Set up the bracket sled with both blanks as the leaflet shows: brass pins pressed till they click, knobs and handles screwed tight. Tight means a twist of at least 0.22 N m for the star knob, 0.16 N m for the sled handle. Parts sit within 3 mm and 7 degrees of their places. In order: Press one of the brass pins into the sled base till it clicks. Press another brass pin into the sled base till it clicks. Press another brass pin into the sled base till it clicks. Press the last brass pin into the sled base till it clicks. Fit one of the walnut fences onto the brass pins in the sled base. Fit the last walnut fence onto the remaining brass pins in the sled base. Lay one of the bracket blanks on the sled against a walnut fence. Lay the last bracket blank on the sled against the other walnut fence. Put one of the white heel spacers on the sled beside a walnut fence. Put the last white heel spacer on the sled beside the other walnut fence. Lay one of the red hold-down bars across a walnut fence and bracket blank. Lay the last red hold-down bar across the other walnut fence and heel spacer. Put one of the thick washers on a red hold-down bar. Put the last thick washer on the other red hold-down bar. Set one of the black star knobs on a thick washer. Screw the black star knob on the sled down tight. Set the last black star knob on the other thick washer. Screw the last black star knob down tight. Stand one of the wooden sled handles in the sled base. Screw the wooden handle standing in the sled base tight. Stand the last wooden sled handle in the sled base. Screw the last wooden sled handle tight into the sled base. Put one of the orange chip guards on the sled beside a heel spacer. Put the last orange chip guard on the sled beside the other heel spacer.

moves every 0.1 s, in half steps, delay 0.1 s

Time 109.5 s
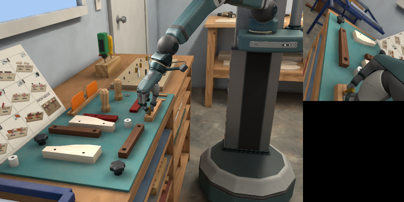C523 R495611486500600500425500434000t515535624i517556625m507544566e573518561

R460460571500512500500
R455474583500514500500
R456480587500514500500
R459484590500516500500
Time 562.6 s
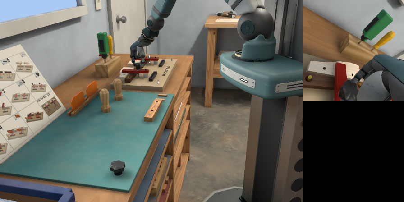C523 R482602597500600500430500571026t517519624i514574626m507544570e548482538

Rt481508500i518493500
Rt488509500i512491500
Rt499512500i502489499
Rt509516499i493484497
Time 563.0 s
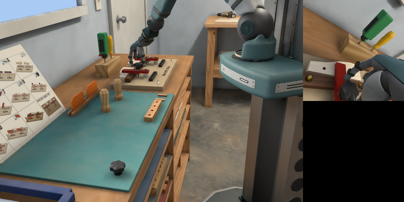C523 R482602597500600500430500571015t496526625i534567626m507544570e548482538

Rt512517498i490483495
Rt514511499i492487496
Ri492487495
Rt515511498i492487495
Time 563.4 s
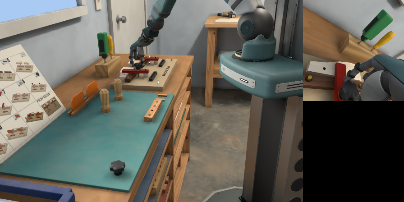C523 R481602597500600500430500571011t499529625i531565626m507544570e548482538

Rt515512497i491487495
Rt516513496i491486495
Rt516515496i492485495
Rt515517495i493484495
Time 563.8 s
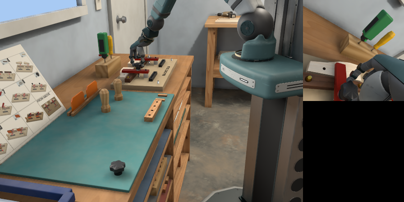C523 R481602597500600500430500571017t507524625i524569626m507544570e548482538

Rt513518495i495483495
hold
Rt504499499i497501499
Rt501496499i498504500
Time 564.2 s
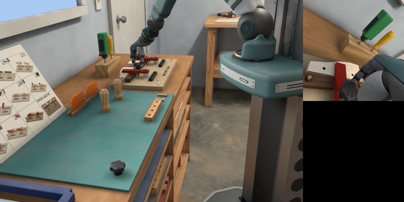C523 R482602598500600500430500571020t517523625i515571626m507544570e548482538

Ri499504500
Rt493497500i506502500
Rt485501500i514498500
Rt480506500i518494500
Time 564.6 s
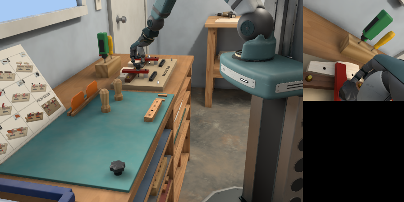C523 R482602597500600500430500571026t516519624i515575626m507544570e548482538

Rt485509500i515491500
Rt495511500i506490499
Rt505515499i496486497
Rt511517498i491483495
